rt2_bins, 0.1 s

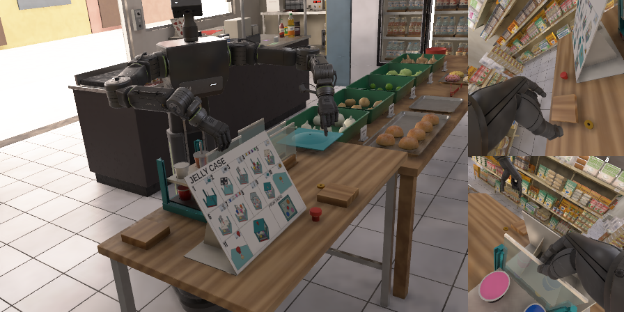R 631 -116 246, -16 25 -95, 75 66 5, 0, tips 13 32 105, 18 45 106, 3 44 105, -10 40 103, -24 41 92. L 654 258 228, 0 0 -100, -91 42 0, 43, tips 13 -1 104, 13 -77 105, 5 -36 62, -9 -34 56, -18 -33 50. Base. Camera 1938 -617 763, -86 35 -37, 40 91 -8

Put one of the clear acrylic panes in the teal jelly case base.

0 128 128 119 128 128 128 255 128 128 128 128 128 128 128 128 128 128 128 128 128 128 128 128 128 128 128 128 128 118 128 128 128 128 128 128 128 128 128 128 128 128 128 128 128 128 128 128
